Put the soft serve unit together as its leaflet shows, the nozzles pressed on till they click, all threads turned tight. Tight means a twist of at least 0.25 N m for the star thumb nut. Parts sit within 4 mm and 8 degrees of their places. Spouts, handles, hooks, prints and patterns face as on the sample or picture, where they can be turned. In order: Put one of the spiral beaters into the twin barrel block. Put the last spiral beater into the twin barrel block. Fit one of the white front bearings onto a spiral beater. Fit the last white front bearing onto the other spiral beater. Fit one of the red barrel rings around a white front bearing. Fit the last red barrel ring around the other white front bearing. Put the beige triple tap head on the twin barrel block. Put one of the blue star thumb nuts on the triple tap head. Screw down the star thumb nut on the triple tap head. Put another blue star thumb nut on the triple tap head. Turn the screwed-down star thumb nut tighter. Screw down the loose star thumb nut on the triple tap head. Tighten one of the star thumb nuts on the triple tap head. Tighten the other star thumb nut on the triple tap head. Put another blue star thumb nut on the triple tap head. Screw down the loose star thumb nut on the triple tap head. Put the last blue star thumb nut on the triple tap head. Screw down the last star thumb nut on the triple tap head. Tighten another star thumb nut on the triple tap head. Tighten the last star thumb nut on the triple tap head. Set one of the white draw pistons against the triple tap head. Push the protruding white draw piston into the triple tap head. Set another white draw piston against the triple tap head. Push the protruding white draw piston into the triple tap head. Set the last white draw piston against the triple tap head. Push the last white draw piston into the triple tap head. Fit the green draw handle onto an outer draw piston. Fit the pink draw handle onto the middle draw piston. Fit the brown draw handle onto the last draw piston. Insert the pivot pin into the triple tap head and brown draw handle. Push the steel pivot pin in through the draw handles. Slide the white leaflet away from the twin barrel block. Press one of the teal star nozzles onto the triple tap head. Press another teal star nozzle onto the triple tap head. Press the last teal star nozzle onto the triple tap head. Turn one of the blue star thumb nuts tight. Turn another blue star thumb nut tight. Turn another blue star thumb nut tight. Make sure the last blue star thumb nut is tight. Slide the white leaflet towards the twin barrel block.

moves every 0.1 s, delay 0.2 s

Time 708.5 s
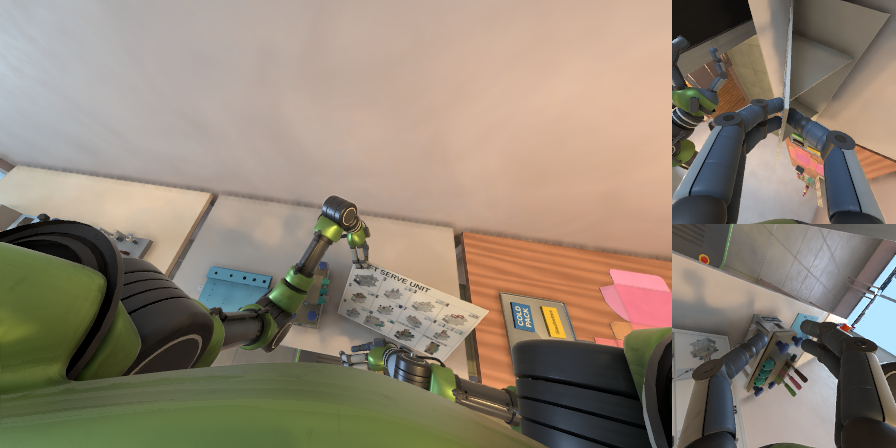C559 R511694252426567508436435459037t500472646i512526647m488526646e621626218 L524678316529575441535550580000t500508645i512493646m488493646e456654267

L475500471500490500500
L480501476500492500500
L486503482500494500500
L492503489
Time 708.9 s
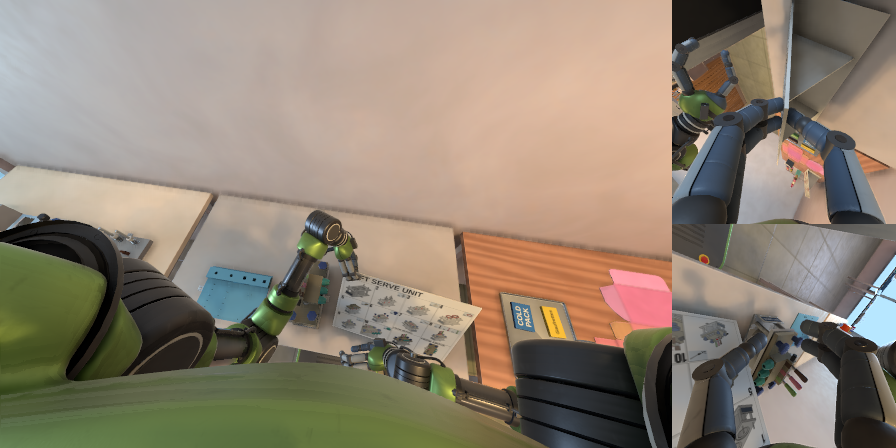C559 R511694252427567508436435459037t500472646i512526647m488526646e621627218 L516678307535575444525550583000t500508645i512493646m488493646e447655254

hold
hold
hold
hold
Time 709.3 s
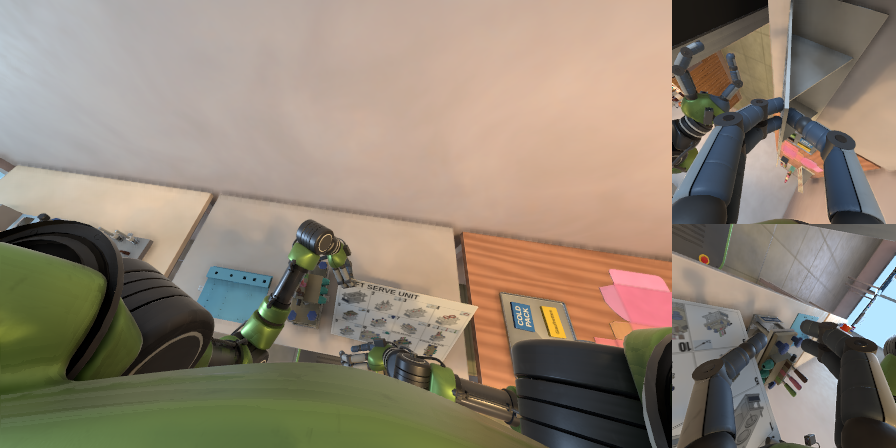C559 R511694252427567508436435459037t500472646i512526647m488526646e621627218 L513679303538575446520550584000t500508645i512493646m488493646e443655248

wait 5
L500500500t500494498i500505498m500505498
Lt500499500i500501500m500501500
Lt500502500i500499500m500498500
L499500499t500503500i500497500m500497500
Lt500504499i500496499m500496499
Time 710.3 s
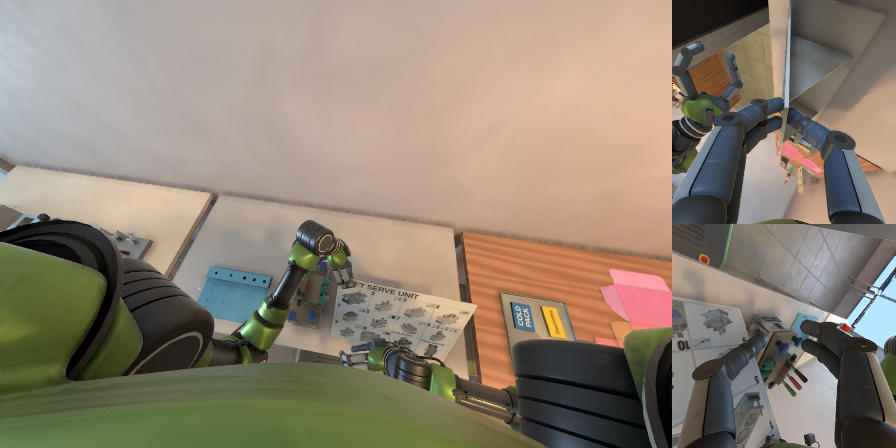C559 R511694252427567508436435459037t500472646i512526647m488526646e621627218 L513680302538575446520550584000t500509645i512492647m488492646e443655248

Lt500508500i500491500m500492500
Lt500508500i500491500m500491500
Lt500507501
hold
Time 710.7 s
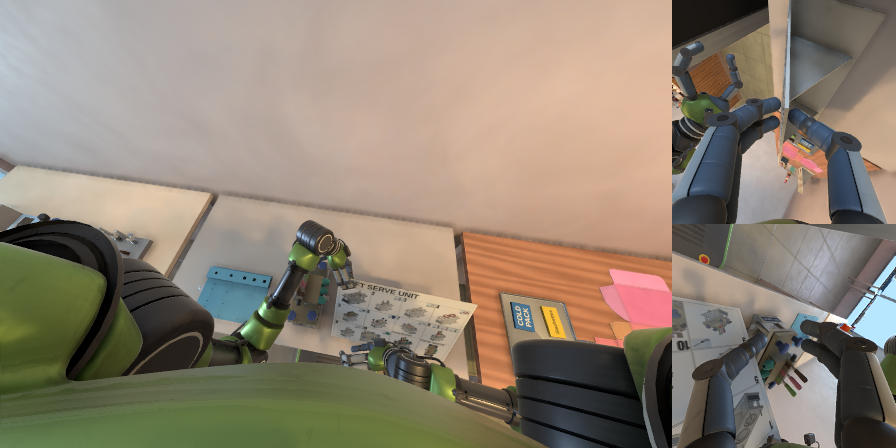C559 R511694252427567508436435459037t500472646i512526647m488526646e621627218 L513680302538575446520550584011t500515645i512486646m488487646e443655248

hold
L498497501t500501500
L495492504
L492485510
L488478515
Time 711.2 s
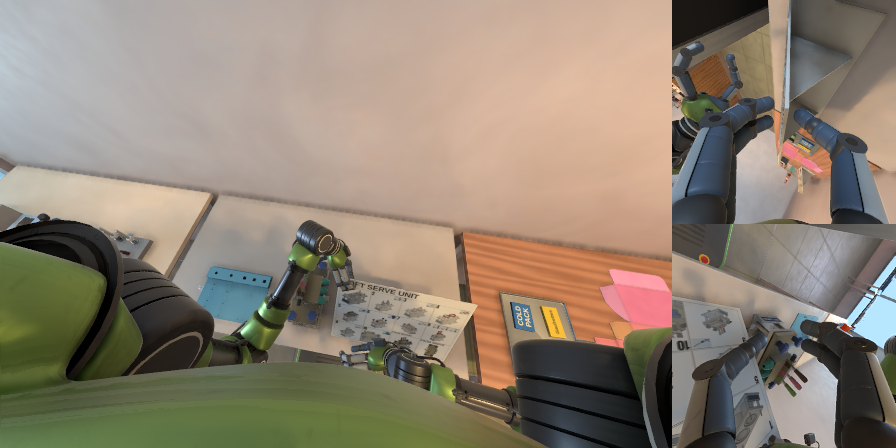C559 R511694252427567508436435459037t500472646i512526647m488526646e621627218 L513680302538575446520550584021t500520646i512481647m488481646e443655248

L484475518502500502500t500508500i500492500m500491500
L479474520507499505500t500509500i500491500
L469476521514498510500
L455478523520497515500
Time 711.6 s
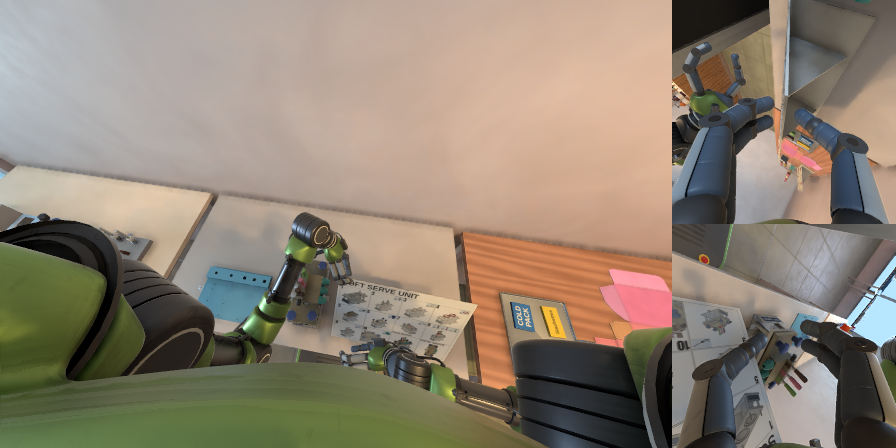C559 R511694252427567508436435459037t500472646i512526647m488526646e621627218 L510674307538575447520549585024t500521646i512480647m488480646e445655251

L443480525524496519500
L436481526527496521500
L435482526527496522500
L438483525526496522500
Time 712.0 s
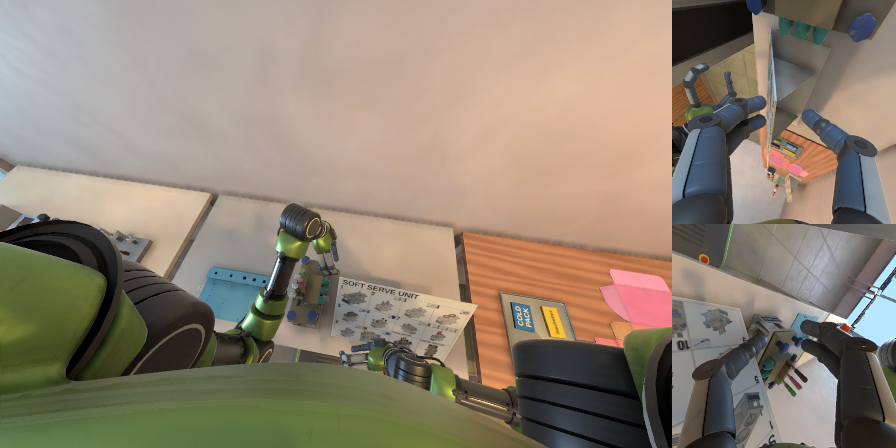C559 R511694252426567508436435459037t500472646i512526647m488526646e621627218 L497667315529588463512535593039t500529646i512472647m488473646e446655252

L447486522522496519500
L460489516516497514500
L474493510510498510500
hold
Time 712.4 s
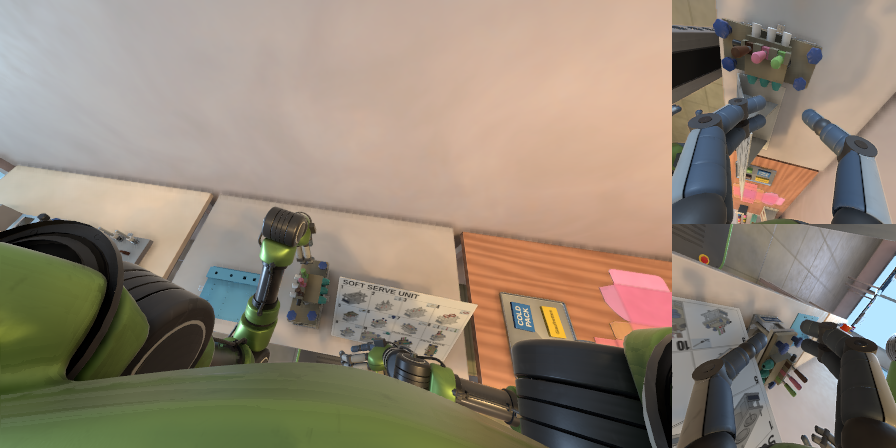C559 R511694252427567508436435459037t500472646i512526647m488526646e621627218 L478662324509599491503509600040t500529646i512472647m488472646e444654247

hold
L498500500501500501500
L499500500
hold
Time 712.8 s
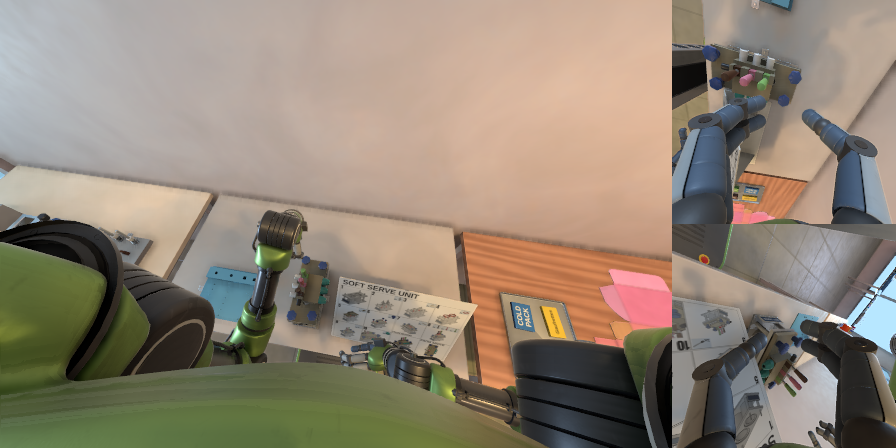C559 R511694252427567508436435459037t500472646i512526647m488526646e621627218 L471660327500600499500501600040t500529646i512472647m488472646e443654245

hold
hold
hold
hold
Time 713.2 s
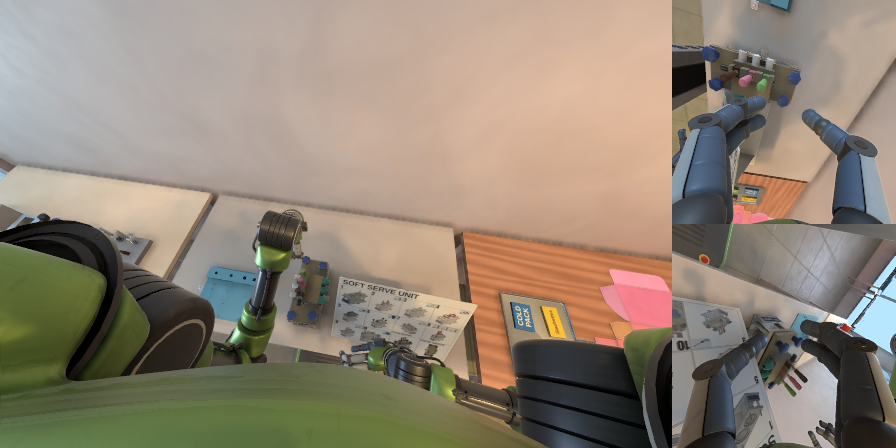C559 R511694252427567508436435459037t500472646i512526647m488526646e621627218 L471660327500600500501500600040t500529646i512472647m488472646e443654245

hold
hold
hold
hold
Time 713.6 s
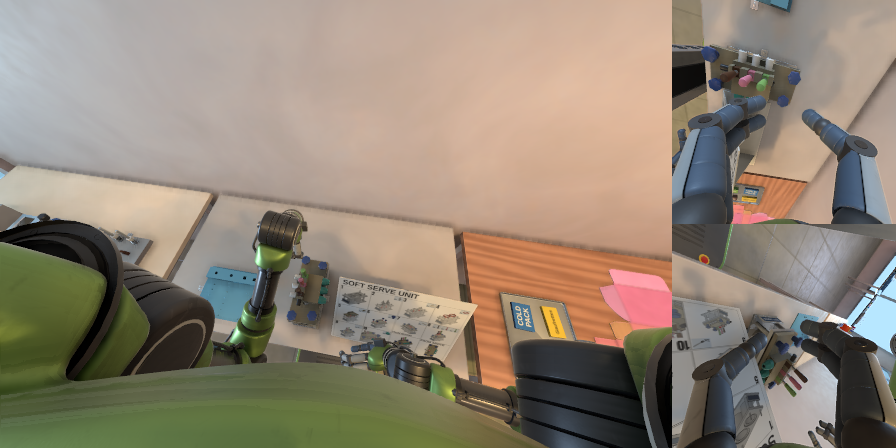C559 R511694252427567508436435459037t500472646i512526647m488526646e621627218 L471660327500600500501500600040t500529646i512472647m488472646e443654245

done
